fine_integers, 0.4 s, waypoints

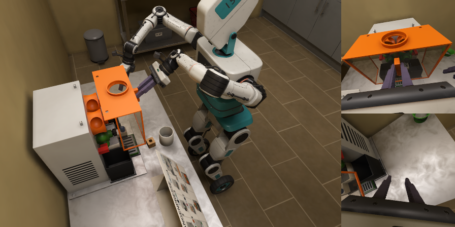R 522 -326 219, 34 5 -94, -59 -77 -25, 50. L 506 -25 417, 82 -3 -57, -4 -100 0, 18. Base. Camera 684 778 1190, -27 -60 -75, -92 40 0
52162,-32560,21913,-27745,9827,-4636,4968,50646,-2478,41686,27713,-614,14444,1765,0,0,0

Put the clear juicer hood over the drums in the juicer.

52163,-32552,21923,-27744,9824,-4641,4968,57588,-2551,41888,27607,-548,14516,28,6,0,0
